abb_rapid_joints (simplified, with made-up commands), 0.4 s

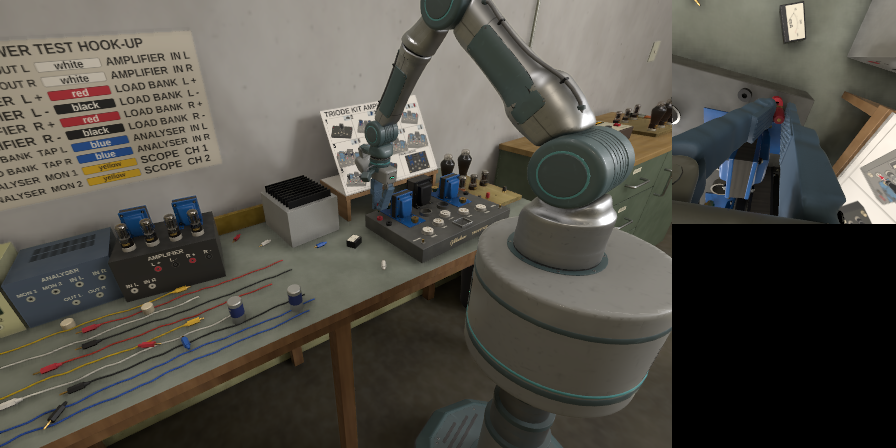R joints 13 41 108 -1 26 93, 560 -123 88, 7 -2 -100, 96 -27 8, 12. Torso joints 253. Base. Camera -43 697 589, 61 -62 -49, -74 -67 -7
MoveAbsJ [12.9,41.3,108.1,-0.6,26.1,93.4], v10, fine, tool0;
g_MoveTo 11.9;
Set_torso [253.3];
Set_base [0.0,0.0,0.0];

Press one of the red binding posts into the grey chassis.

MoveAbsJ [13.1,42.3,108.4,-0.6,24.8,93.2], v30, fine, tool0;
g_MoveTo 0.1;
